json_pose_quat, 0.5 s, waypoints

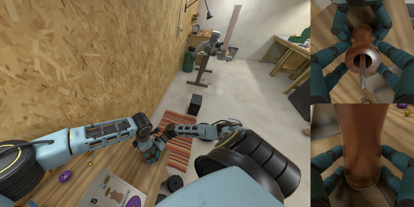R 337 -139 30, -6 96 -29, 100 7 0, 48, tips 19 -32 131, 19 32 131, -19 33 131, -19 -33 131. L 338 -140 125, 1 2 -100, -100 2 -1, 43, tips 18 30 131, 19 -29 131, -19 -30 131, -19 29 131. Base. Camera 121 -51 666, 59 -43 -68, -59 -81 0
{"right": {"position": [0.337, -0.139, 0.030], "rotation": [0.436, -0.548, -0.586, -0.408], "gripper": 0.048, "thumb": [0.019, -0.032, 0.131], "index": [0.019, 0.032, 0.131], "middle": [-0.019, 0.033, 0.131], "ring": [-0.019, -0.033, 0.131]}, "left": {"position": [0.338, -0.140, 0.125], "rotation": [0.008, -0.699, 0.715, 0.004], "gripper": 0.043, "thumb": [0.018, 0.030, 0.131], "index": [0.019, -0.029, 0.131], "middle": [-0.019, -0.030, 0.131], "ring": [-0.019, 0.029, 0.131]}, "base": [0.000, 0.000, 0.000]}

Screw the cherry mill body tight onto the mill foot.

{"right": {"middle": [-0.019, -0.006, 0.117], "ring": [-0.019, 0.005, 0.117]}, "left": {"position": [0.338, -0.139, 0.125], "rotation": [0.002, -0.979, 0.204, 0.005], "gripper": 0.035, "thumb": [0.018, 0.024, 0.131], "index": [0.019, -0.025, 0.132], "middle": [-0.019, -0.026, 0.132], "ring": [-0.019, 0.025, 0.132]}}
